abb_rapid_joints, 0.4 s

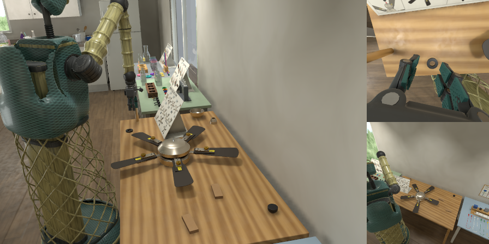R joints 132 -5 6 131 -55 -2 134, 523 -158 942, 0 -1 -100, -95 -32 0, 48. Torso joints 784. Base. Camera -1208 -1509 1708, 81 44 -39, 46 -89 -4
MoveAbsJ [132.2,-5.3,6.1,130.9,-54.8,-1.8,134.0], vmax, fine, tool0;
g_MoveTo 48.1;
Set_torso [784.4];
Set_base [0.0,0.0,0.0];

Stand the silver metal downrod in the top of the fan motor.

MoveAbsJ [128.3,3.0,17.9,117.0,-52.6,-20.0,128.7], vmax, fine, tool0;
